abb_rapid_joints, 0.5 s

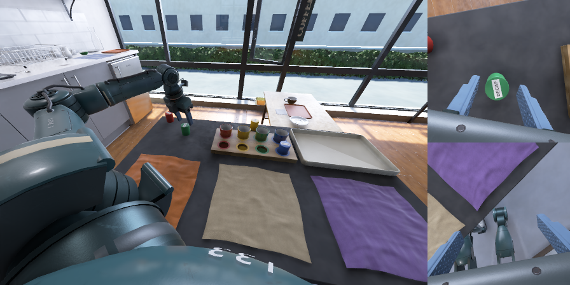R joints 113 49 -85 117 114 -102 72, 358 -179 980, 0 0 -100, 0 -100 0, 110. L joints 116 90 -111 94 87 -81 14, 422 544 854, 25 5 -97, 17 -99 -1, 57. Torso joints 253. Base. Head 43 39. Camera 92 58 1192, 57 53 -63, 68 -73 0
T_ROB_R: MoveAbsJ [113.0,49.0,-84.8,117.5,114.3,-102.4,71.9], vmax, fine, tool0;
T_ROB_R: g_MoveTo 110.0;
T_ROB_L: MoveAbsJ [115.8,89.8,-111.1,94.4,86.6,-80.7,14.3], vmax, fine, tool0;
T_ROB_L: g_MoveTo 56.7;
Set_torso [253.1];
Set_base [0.0,0.0,0.0];
Set_head [43.0,39.3];

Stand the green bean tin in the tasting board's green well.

T_ROB_L: MoveAbsJ [111.7,90.2,-113.1,94.8,85.9,-74.7,14.7], vmax, fine, tool0;
Set_base [0.0,-0.1,0.0];
